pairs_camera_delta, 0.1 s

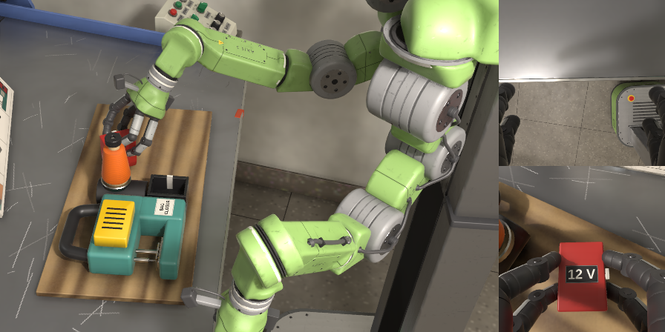R -269 -52 1457, -58 76 31, -45 -61 65, 37, tips 18 -27 146, 18 27 146, -18 27 146, -18 -27 146. L -40 291 1066, -26 72 64, 11 -64 76, 126, tips 18 74 147, 18 -74 147, -18 -74 147, -18 74 147. Base. Camera 1008, 6 -75 -66

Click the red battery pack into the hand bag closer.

R: position x=+1 y=-3 z=-2 grip=-15 thumb thumb_x=+0 thumb_y=+21 thumb_z=-7 index index_x=+0 index_y=-31 index_z=-12 middle middle_x=+0 middle_y=-31 middle_z=-12 ring ring_x=+0 ring_y=+30 ring_z=-12 | base forward=+0 left=+0 turn_left=+0.0
